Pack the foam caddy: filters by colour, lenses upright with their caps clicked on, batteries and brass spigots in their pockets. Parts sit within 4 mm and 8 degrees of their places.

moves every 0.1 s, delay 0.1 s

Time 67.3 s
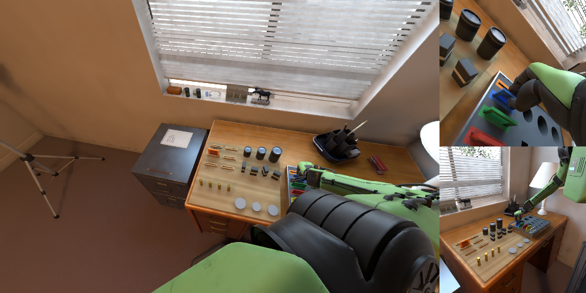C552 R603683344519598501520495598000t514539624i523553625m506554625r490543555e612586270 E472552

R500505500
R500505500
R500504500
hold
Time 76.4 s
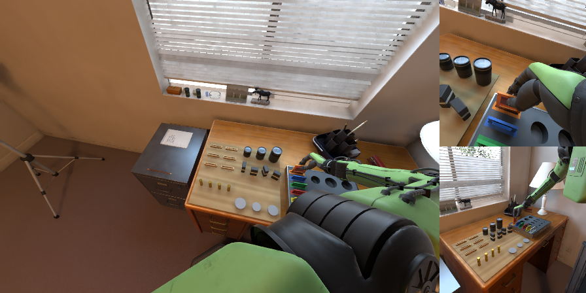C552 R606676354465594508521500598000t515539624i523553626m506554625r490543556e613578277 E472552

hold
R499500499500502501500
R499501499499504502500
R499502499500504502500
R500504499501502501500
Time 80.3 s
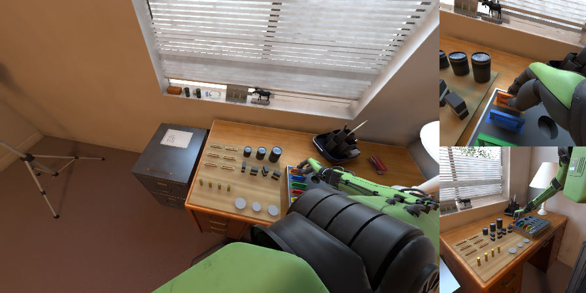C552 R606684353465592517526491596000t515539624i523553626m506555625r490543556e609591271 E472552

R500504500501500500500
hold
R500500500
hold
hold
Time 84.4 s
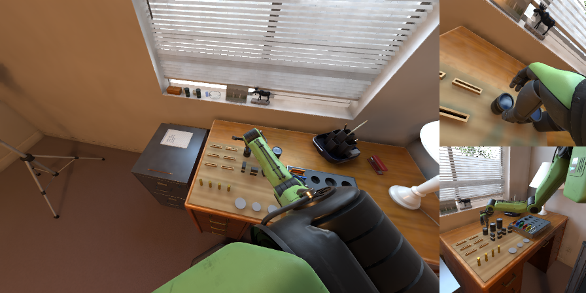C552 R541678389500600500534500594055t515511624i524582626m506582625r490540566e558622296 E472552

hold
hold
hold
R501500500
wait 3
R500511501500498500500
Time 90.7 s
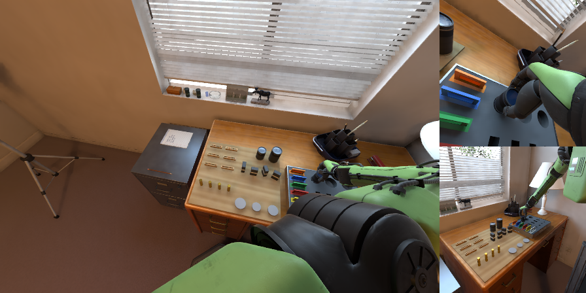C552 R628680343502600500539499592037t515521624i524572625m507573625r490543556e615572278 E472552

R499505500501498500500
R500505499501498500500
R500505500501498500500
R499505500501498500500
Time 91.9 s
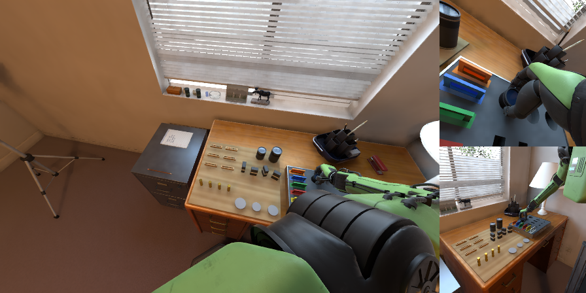C552 R628687343503600505534495594037t515521624i524572625m507573625r490543556e612584271 E472552

hold
R500499500
hold
hold
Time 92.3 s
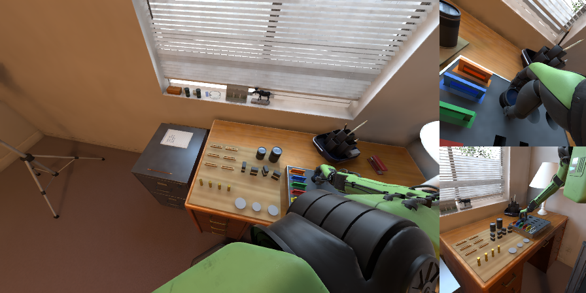C552 R628687343503600505534495594037t515521624i524572625m507573625r490543556e612584270 E472552

hold
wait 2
Rt501513498i499493499m500494499
R500499501t500504500i500498500m500498500
R500498501t500499500i500501500m500501500
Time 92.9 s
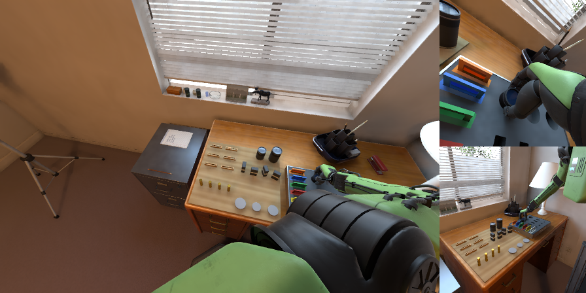C552 R628687343503600505534495594037t515520625i524572625m507573625r490543556e612584271 E472552

R500497500t500498500i500502500m500502500
R500490500498500500500t500497500i500504500m500504500
R499483500497499500500t500496500i500504500m500504500r500500501
R494478501493496498500t500495500i500505500m500505500r500498505
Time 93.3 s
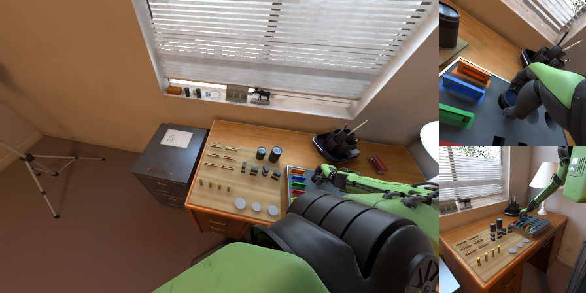C552 R628684343503600503534496594044t515517625i524576626m507576626r490543556e614578274 E472552

R488479500491493495500t500498500m500502500r500497506
R480487497492494491500t500497500i499504500m500503500r500498506
R475494493496496487500r500500505
R468496488498496486500m500502500
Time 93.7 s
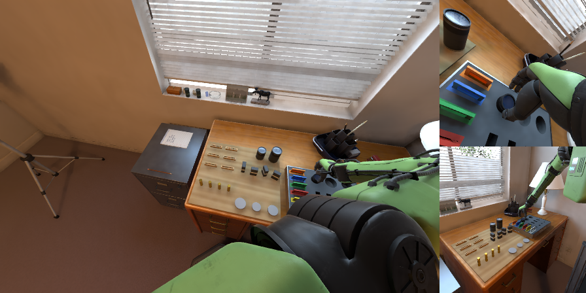C552 R622677342513599493527503596052t515513625i524581626m507580626r490540563e614565285 E472552

R461495484499494488500r500500502
R456497482497492493500r500500501
R453500481496489498500r500500501
R451503480495487502500
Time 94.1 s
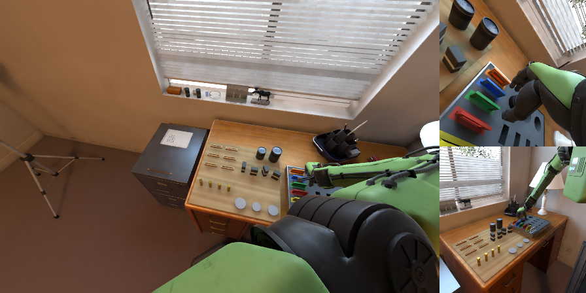C552 R606676336528596493517502598054t515512625i523582626m507581625r490540565e614567282 E472552

R451504479495486506500
R452506480496486508500
R452507480497486509500
R453508480498486510500
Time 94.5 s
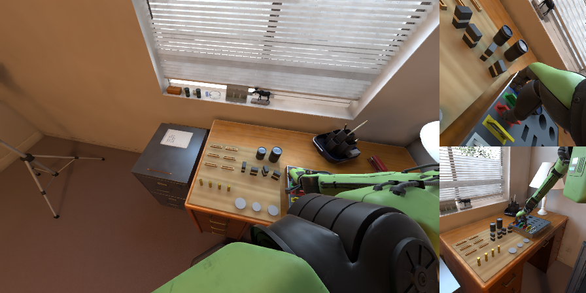C552 R584678327522597492496509599055t515512625i523582626m507582625r490540566e615576272 E472552

R454509479500487511500
R453511479501489511500
R453512479503490510500
R455514480504492508500
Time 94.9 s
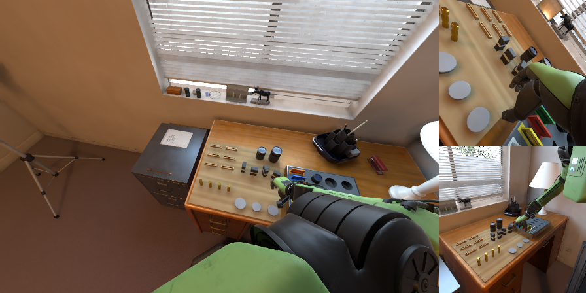C552 R564682318508600495477507597055t515512625i523582626m507582625r490540566e611592254 E472552

R457516482504494506500
R467516486503496504500
R479514490
R491509494500500501500
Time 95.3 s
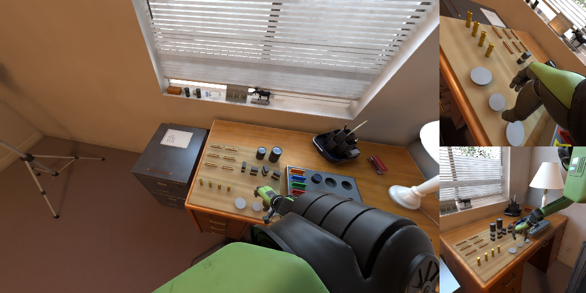C552 R548688312501600500469500595055t515512625i523582626m507582625r490540566e600605241 E472552

hold
R500500499
R500500499
R500501499
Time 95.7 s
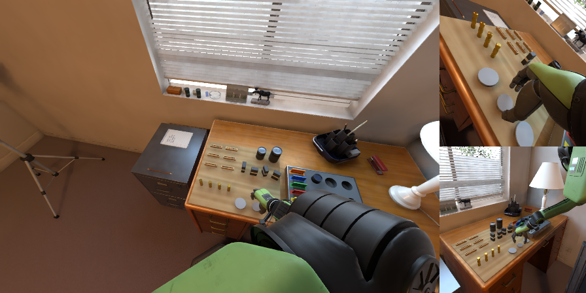C552 R545690310500600500469500595055t515512625i523582626m507582625r490540566e597608237 E472552

R500508498
R500514497500501500500t500504500i500496500m500495500
R500514498t500505500i500495500
R500510499500501500500i500495500m500495500
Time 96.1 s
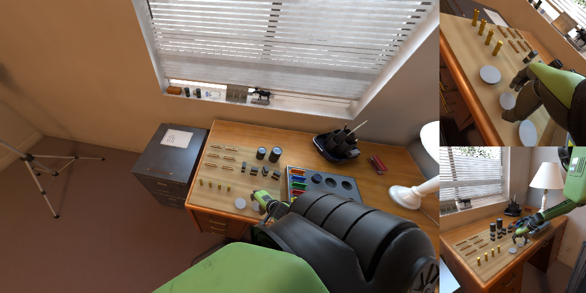C552 R546694309500600500469500595053t515512625i523581626m507580626r490540566e595610236 E472552

R500505500t500504500i500495500m500495500
Rt500505500i500495500m500495500
R500501500i500495500m500495500
Rt500500499i500494500m500494500
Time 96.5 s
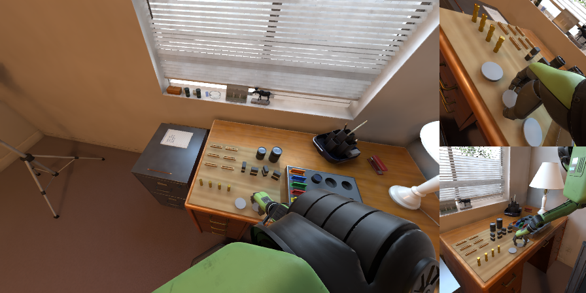C552 R546696309500600500470500595040t515518625i523574626m507573626r490540566e593612235 E472552

R500500500t501507499i500497499m500497499
Rt501515497i500495499m500495498r500500497
Rt502523495i499493498m499493497
Rt501520496r500500497
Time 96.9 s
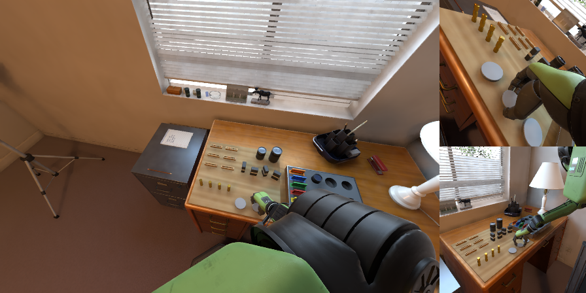C552 R546697309500600500470500595037t515519624i524572625m507572625r490540564e593612235 E472552

R499499500t501520496i499490498m500490497r500500497
R497494503501500501500t501519496m500490497r500500497
R494488508502499502500r500500497
R490481519505498504500
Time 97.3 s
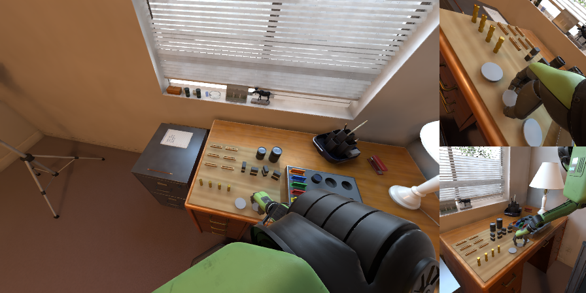C552 R545695310499600501470499595036t515520624i524572625m506572625r490540560e594611236 E472552

R487474529508498506500r500501497
R492471536508499507500
R501472540507500508500
R512475542505501507500r500501499
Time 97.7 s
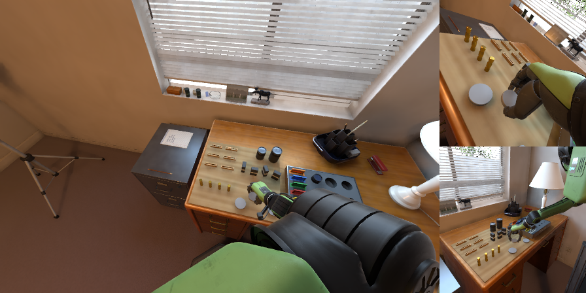C552 R541684323490599511468486594036t515520624i524572625m506572625r490541557e600607247 E472552

R522480542503501504500
R529484540502502501500
R534488536500504499500r499501499
R538491533499505498500
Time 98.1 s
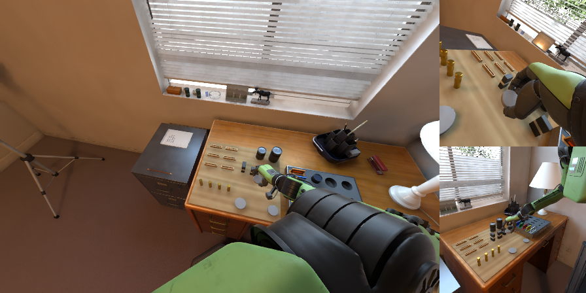C552 R551675341485598515472481594036t515520624i524572625m506572625r490542556e608594265 E472552

R542494530499506496500
R544496527499507495500
R545496523499508495500
R546497520498509495500
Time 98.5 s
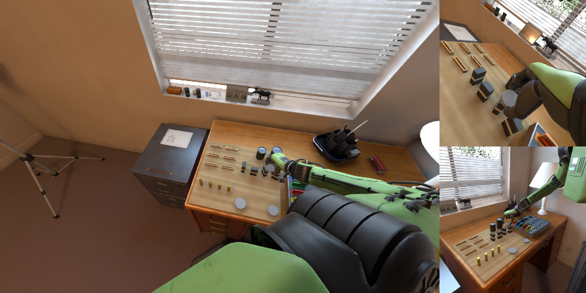C552 R570673353492599514480485597036t515520624i524572625m506572625r489543556e612583276 E472552

R548497517498510495500
R549498513498511495500
R550499509498512495500
R551500504498512496500
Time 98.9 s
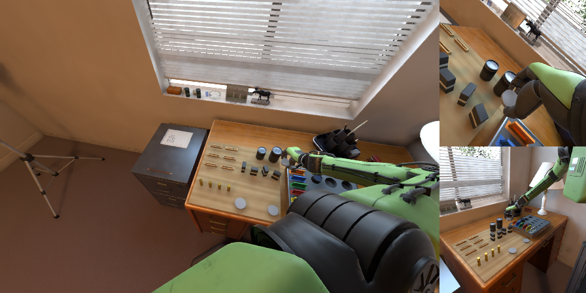C552 R591672360500599512494488599036t515520624i524572625m506572625r489543556e613575282 E472552

R551500500498513497500
R551502493497514499500
R549504487497515500500
R544508478496515502500
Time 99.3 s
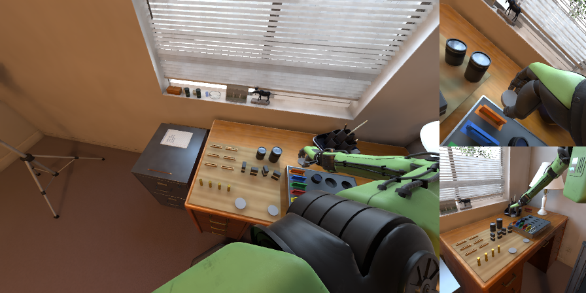C552 R614672359505600507514493599036t515520624i524572625m506572625r489543556e613571283 E472552

R537511471496514503500
R524512470496511503500
R513511473496508502500
R505508482497504501500
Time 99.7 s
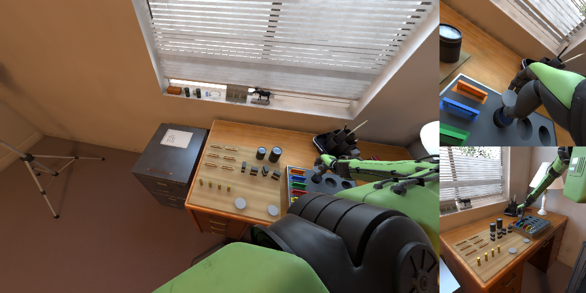C552 R627677349501600501531499595036t515520624i524572625m506572625r489543556e614571281 E472552

R501504491499501501500
R500502496
hold
hold
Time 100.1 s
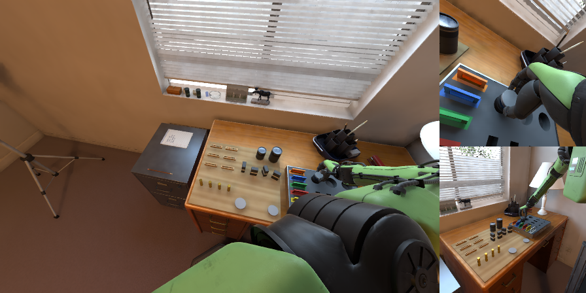C552 R628679343500600499534502594036t515520624i524572625m506572625r489543556e615571278 E472552

hold
R499499500500501499500
R499500500501503499500
R499502500502504499500
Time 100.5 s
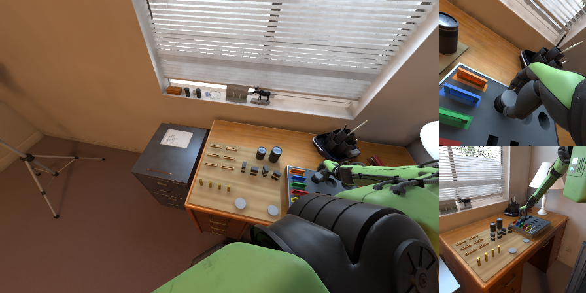C552 R628679343500600499536501593036t515520624i524572625m506572625r489543556e615571279 E472552

R499504499
R500504499501500499500
R500505500501499500500i498489498m500490497
R500505500501499500500
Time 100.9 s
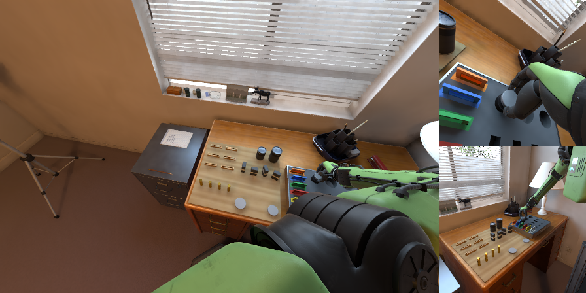C552 R628681343501600501537498593036t515520624i524572625m506572625r489543556e615575276 E472552

R499505500501499500500
R500505500501498500500
R500506499
R500507499501499500500
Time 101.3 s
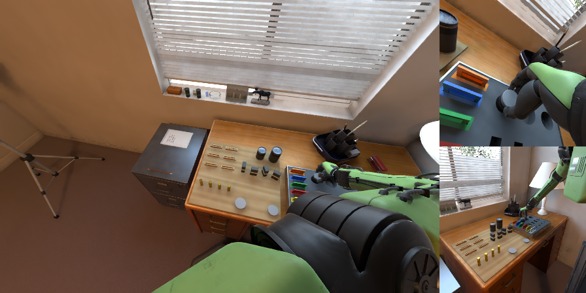C552 R628682344501600503535497594036t515520624i523572626m506572625r489543556e615578275 E472552

hold
R500505499500500500500
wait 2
Rt501510499i499495499m500495499
R500504499t500501500i500499500m500499500
Rt500499500i500501500m500501500
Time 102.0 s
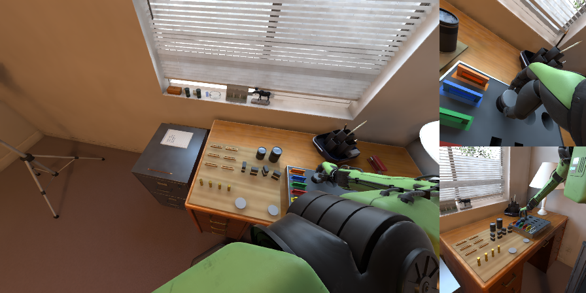C552 R628682344502600503535496594036t515520624i523572625m506571625r489543556e615579274 E472552

R500501499499500500500t500498500i500503500m500503500
R500492499498500500500t500497500i500504500m500504500
R498484502496500499500t500495500i500507500m500507500r500499502
R488480509496499496500t500497500i500505500m500505500r501498506
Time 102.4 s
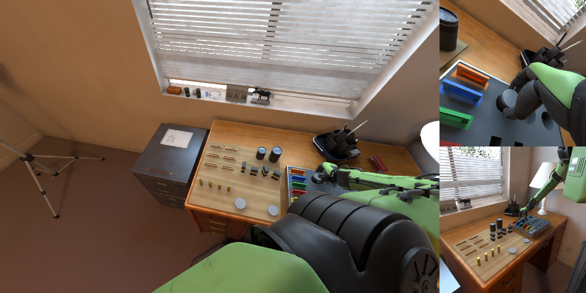C552 R628682343502600501535498594043t515517624i523575626m506574625r489543556e614576275 E472552

R477480517497497493500m500503500r501498508
R467483521502497491500t500494500i500506500m500506500
R460487523508499492500m500506500r500500504
R457490523511500495500
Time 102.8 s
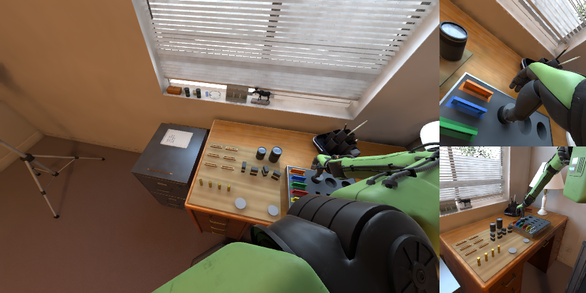C552 R618673350512599502532495595056t514511624i523583626m506582625r490541564e614567285 E472552

R456493524510501497500r500500502
R455496527508503498500
R454498530506504499500
R453499532502506499500
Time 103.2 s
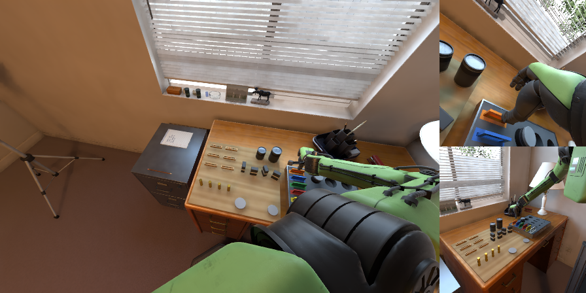C552 R598671362517597514534481592062t514508624i523585626m506585625r490541566e608590277 E472552

R454499532499507499500
R454499531495506501500
R456500531493505502500
R457503530491504503500
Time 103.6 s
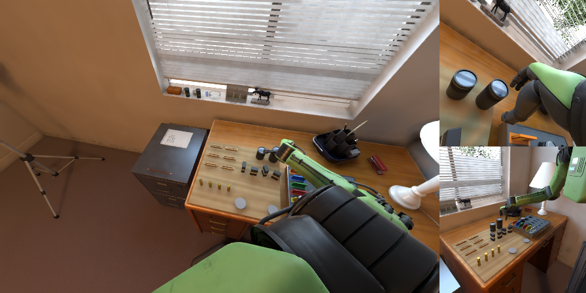C552 R579671375518598508543484589062t514508624i523585626m506585625r490541566e587613284 E472552

R459506529490502504500
R467509522492501504500
R479510513495500504500
R490506506
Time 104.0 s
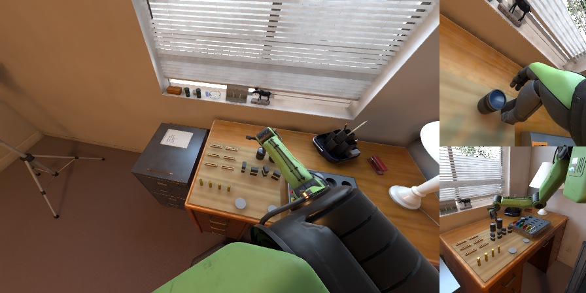C552 R563674384513599494546499589062t514508624i523585626m506585625r490541566e568619295 E472552

hold
hold
hold
R500500500
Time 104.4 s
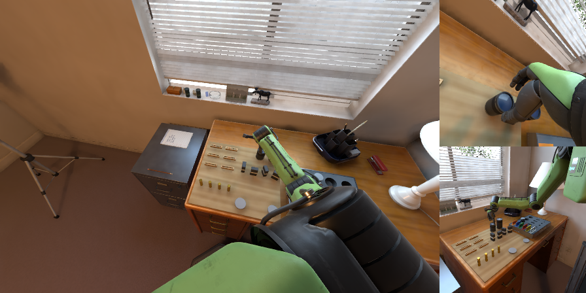C552 R561675386511599494546500589062t514508624i523585626m506585625r490541566e567619296 E472552

hold
R501500500
hold
hold
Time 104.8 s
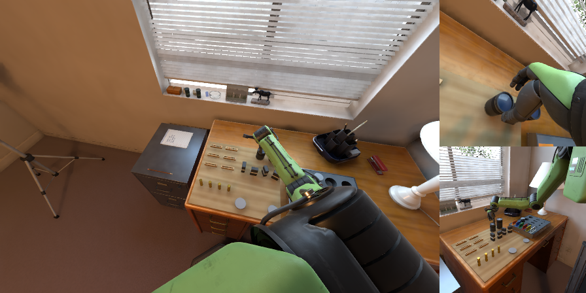C552 R561675386511599494546500589062t514508624i523585626m506585625r490541566e567619296 E472552

hold
R500512499500497500500
R500523498500494500500t501504500i500496500m500496500
R500523498500494500500t501505500m500495500
R500516500500495500500t500505500i500496500m500495500
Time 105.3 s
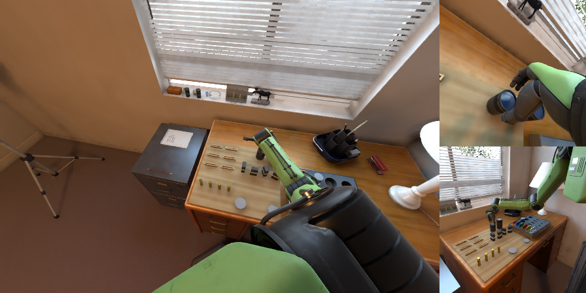C552 R561680385511599494542500591060t515509624i523584626m506584625r490541566e566620295 E472552

R500509500t500505500i500495500m500495500
Rt500504500i500495500m500495500
Rt500504500i500495500m500495500
R500500499t500504500i500495500m500495500
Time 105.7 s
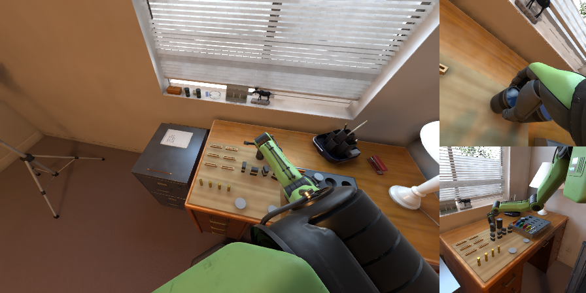C552 R561685385512599495538501592047t515515624i523577626m506577625r490541566e565620295 E472552

Rt500502500i500498500m500499500
Rt501510499i500495499m500496499r500500498
Rt501517497i499492498m500493498r500500497
Rt501518496i499491498m500491497r500500497
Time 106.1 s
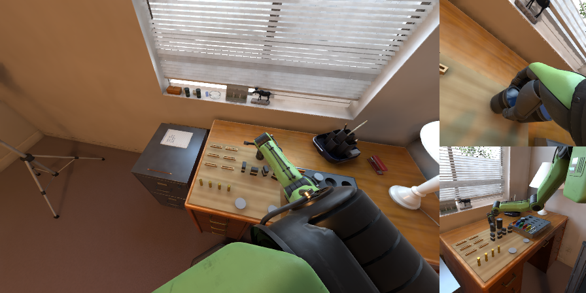C552 R562685385512599495538500592043t515517624i524576625m506576625r490541564e565620294 E472552

Rt501519496i499489498m500490497r500500497
Rr500500497
R499499500r500500497
Rr500500497
hold
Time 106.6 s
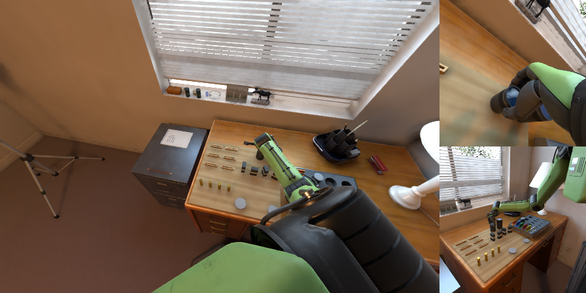C552 R561685385512599495538501592042t515518624i524576625m506575625r490541560e565620294 E472552

Rr500501497
hold
hold
R499491500501500499500r500501499
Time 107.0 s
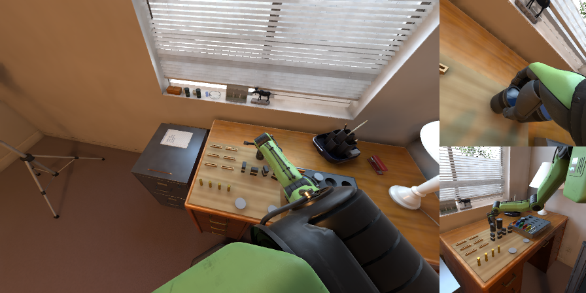C552 R561685385512599495538501592042t515518624i524576625m506575625r490542557e565620294 E472552

R499480501501500498500
R501465502501501496500
R504453504501503495500
R510448509501506495500
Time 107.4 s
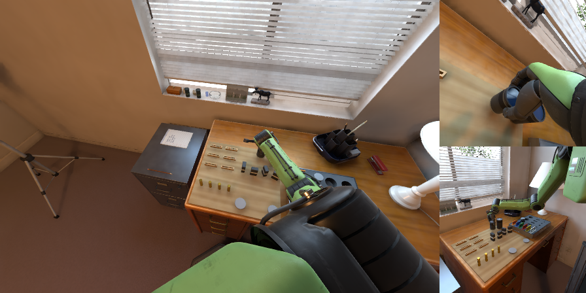C552 R562674386515599496539498592042t515518624i524576625m506575625r490543556e569618295 E472552

R517453515500508495500
R527468522497512497500
R534485526495515500500
R535505524497514503500
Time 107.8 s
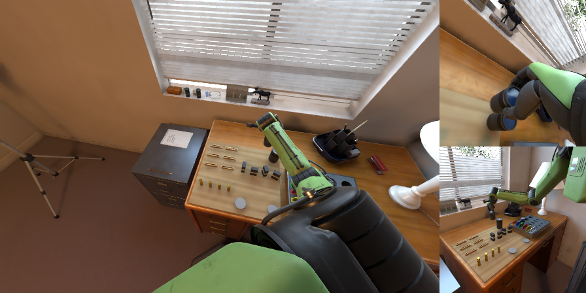C552 R571658393520598491552497585042t515518624i524576625m506575625r490543556e568610306 E472552

R532520519500510504500
R523528511502506504500
R513527505503502504500
R505517501503500502500
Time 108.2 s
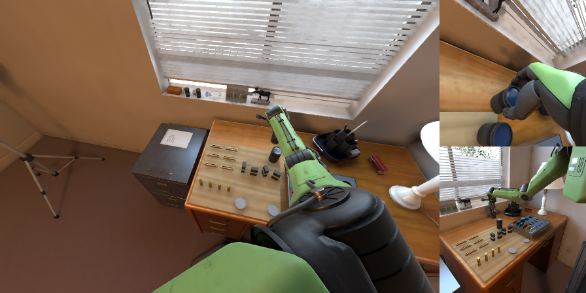C552 R582665400513598488563502578042t515518624i524576625m506575625r490543556e564606313 E472552

R501506499
R500500499
hold
B500500499
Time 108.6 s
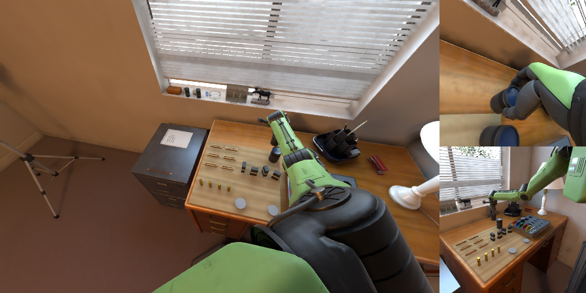C552 R583670401511599490563501578042t515518624i524576625m506575625r490543556e564606313 E472552

B500500493
B500500480
R501499499 B500500465
B500500452
